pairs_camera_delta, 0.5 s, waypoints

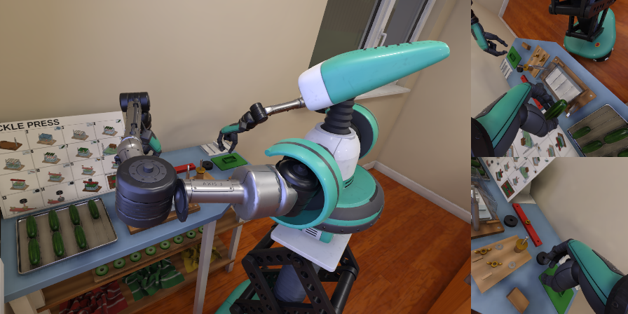R -39 -33 1132, -15 84 52, -89 -34 30, 18, tips 15 30 125, 24 63 125, 6 63 126, -10 40 66, -21 39 60. L -306 23 824, -62 69 37, -65 -19 -74, 22, tips 15 -28 124, 24 -65 126, 6 -65 126, -10 -42 56, -22 -42 51. Base. Camera 718, 15 -84 -52

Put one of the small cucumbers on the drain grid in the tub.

R: position x=+0 y=-1 z=+0 grip=+1 thumb thumb_x=+0 thumb_y=-1 thumb_z=+0 middle middle_x=+0 middle_y=+1 middle_z=+0 ring ring_x=+0 ring_y=+0 ring_z=+0 little little_x=+0 little_y=+0 little_z=+0 | L: position x=+6 y=+62 z=+62 rotation rx=-0.6 ry=-0.4 rz=+0.4 grip=-14 thumb thumb_x=+1 thumb_y=-9 thumb_z=-2 index index_x=+0 index_y=+4 index_z=-1 middle middle_x=-1 middle_y=+5 middle_z=-2 ring ring_x=+0 ring_y=+0 ring_z=+0 little little_x=+1 little_y=+0 little_z=+0 | base forward=+0 left=+0 turn_left=+0.0
